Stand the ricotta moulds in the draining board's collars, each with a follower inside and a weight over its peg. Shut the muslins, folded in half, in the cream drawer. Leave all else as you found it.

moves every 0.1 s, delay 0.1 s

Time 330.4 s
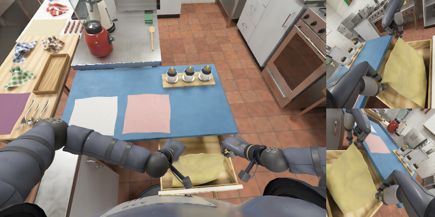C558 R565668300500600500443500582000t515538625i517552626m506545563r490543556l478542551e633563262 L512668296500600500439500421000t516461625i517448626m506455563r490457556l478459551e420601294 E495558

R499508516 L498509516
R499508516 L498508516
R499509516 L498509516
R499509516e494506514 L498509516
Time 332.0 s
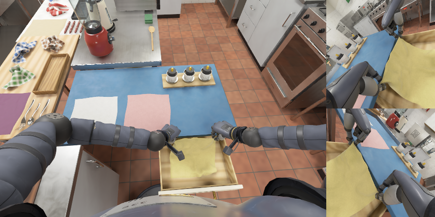C558 R563681323500600500443500582000t515538625i517552626m506545563r490543556l478542551e625574278 L511681318500600500439500421000t516461625i517448626m506455563r490457556l478459551e422599297 E495558

hold
hold
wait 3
R500499504 L499499505
R500498509 L499499509
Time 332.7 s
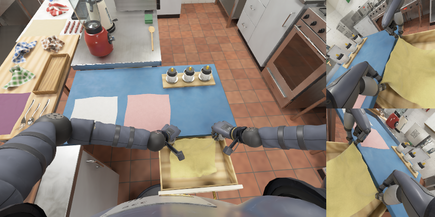C558 R563681323500600500443500582000t515538625i517552626m506545563r490543556l478542551e625574278 L511681319500600500439500421000t516461625i517448626m506455563r490457556l478459551e422599297 E495558

R499498512 L499498512
R499499512 L499498512e502493506
R498499511 L499498512
R498498511 L499498511
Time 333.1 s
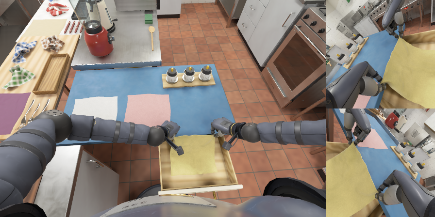C558 R563681328500600500443500582000t515538625i517552626m506545563r490543556l478542551e623573281 L510681324500600500439500421000t516461625i517448626m506455563r490457556l478459551e422597299 E495558

R499498511 L499498510
R499498511 L499498511
R499498510 L499498511
R499498510 L500498510
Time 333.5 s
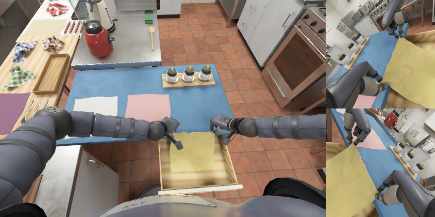C558 R562680332500600500443500582000t515538625i517552626m506545563r490543556l478542551e622573283 L510680328500600500439500421000t516461625i517448626m506455563r490457556l478459551e423596300 E495558

hold
L500500501
R500500500
hold
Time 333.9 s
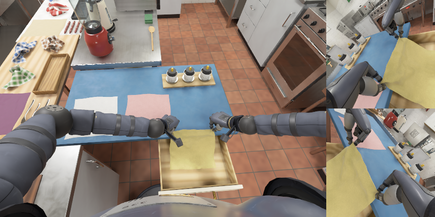C558 R562680334500600500443500582000t515538625i517552626m506545563r490543556l478542551e621572285 L510680330500600500439500421000t516461625i517448626m506455563r490457556l478459551e423595300 E495558

hold
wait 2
R500500493 L500500494
R501500486 L501500487
R502500481 L501500482e498504497
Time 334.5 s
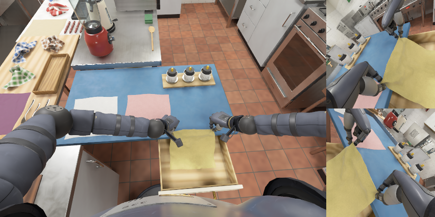C558 R562680333500600500443500582000t515538625i517552626m506545563r490543556l478542551e622572284 L510680329500600500439500421000t516461625i517448626m506455563r490457556l478459551e423595300 E495558

R502501480 L501501480e498505496
R502502480 L501502481e498506495
R501504481 L502504481e499508493
R501509482 L501508484e500509493
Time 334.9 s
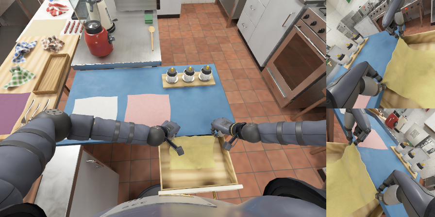C558 R563680326500600500443500582000t515538625i517552626m506545563r490543556l478542551e624573279 L510680322500600500439500421000t516461625i517448626m506455563r490457556l478459551e422597298 E495558

R501513485 L501513486e502511492
R501515486 L501516487e503511492
R501515487 L501516487
R501515486 L501515487
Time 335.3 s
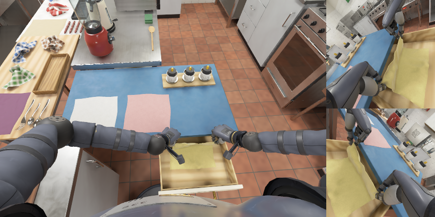C558 R563685319500600500443500582000t515538625i517552626m506545563r490543556l478542551e625577275 L511685315500600500439500421000t516461625i517448626m506455563r490457556l478459551e422602295 E495558

R501514485e498509495 L501514487
R501514485 L501514486
R501514486 L501514487
R501514485 L501514487
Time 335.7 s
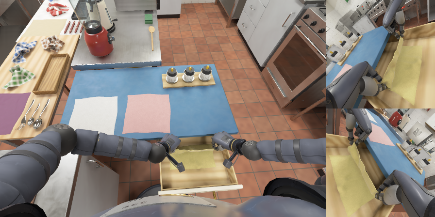C558 R564691313500600500443500582000t515538625i517552626m506545563r490543556l478542551e624581272 L511691310500600500439500421000t516461625i517448626m506455563r490457556l478459551e424606291 E495558

R501514485 L502514486
R501514485 L501514486
R501514486 L501515486
R501515486 L501515487e505508492
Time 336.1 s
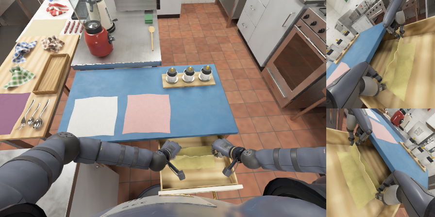C558 R564697306500600500443500582000t515538625i517552626m506545563r490543556l478542551e623586269 L512697304500600500439500421000t516461625i517448626m506455563r490457556l478459551e425611286 E495558

R501515486 L501515488e505507492
R502515487 L501515488e505508491
R501515487 L501515489e505508490
R500514489 L501514490e505507491
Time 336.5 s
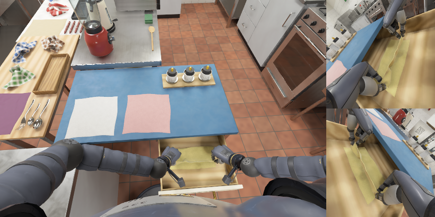C558 R565704300500600500443500582000t515538625i517552626m506545563r490543556l478542551e622590265 L512704299500600500439500421000t516461625i517448626m506455563r490457556l478459551e427614282 E495558

R501512491 L500512492
R500509493 L500510494
R500507494 L500507496
R500504498
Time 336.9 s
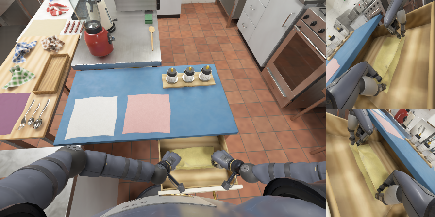C558 R565709296500600500443500582000t515538625i517552626m506545563r490543556l478542551e620594262 L512709295500600500439500421000t516461625i517448626m506455563r490457556l478459551e429617279 E495558

hold
hold
hold
Rt501511497i501491497m500500501r500500501 Lt500490497i501509497m500500501r500500501l500500501
Rt501500499i500503500m500499505r500499502l500500502 Lt500501499i500497500m500501505r500502503l501502502
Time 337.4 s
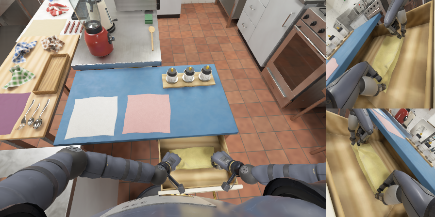C558 R565710296500600500443500582000t515538625i516552626m506545563r490543556l478542551e620595262 L512710295500600500439500421000t516461625i516448626m506455563r490457556l478459551e429618278 E495558

Rt501488499i499517501m500499509r500499505l501498504 Lt500513499i499483500m500502508r500501505l501502505
Rt500484499i498520500m500501508r500498505l501497507 Lt500517499i499480500m500500506r500502505l501502507
Ri499518499m500500506r500499504 Lm500500504
Ri500508499m500500502l500499504 Lm500500502r500500502
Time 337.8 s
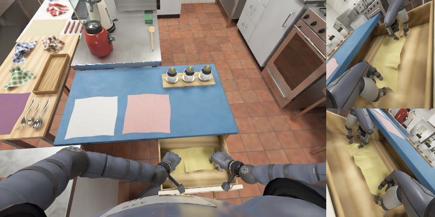C558 R565710296500600500443500582015t515525625i515567626m506545572r490541561l479539557e620595262 L512710295500600500439500421015t515474624i516432626m506456570r490459562l479461557e429618278 E495558

Rm500499501r500500502 Lm500500502r500500502l500500502
Rm500499501r500500502 Lm500500502r500500502
Rr500500502 Lm500500502r500500502
Ri499500500m500500501r500500502 Lm500500502r500500502
hold
Rr500499501
Rr500499501
